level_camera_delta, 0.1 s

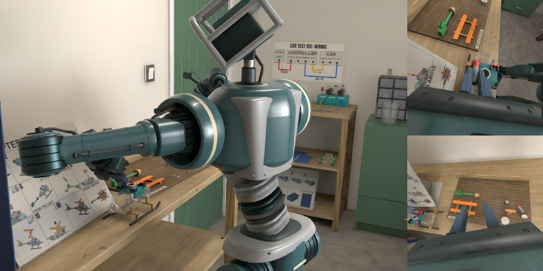R -95 318 1574, -70 70 12, 16 -1 99, 35. L -242 453 1273, 30 72 63, 90 0 -43, 13. Base. Camera 1423, 0 24 97, 100 -2 0

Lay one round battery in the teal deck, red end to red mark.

R500500500500500500500 L500500500500500500515 B500500500
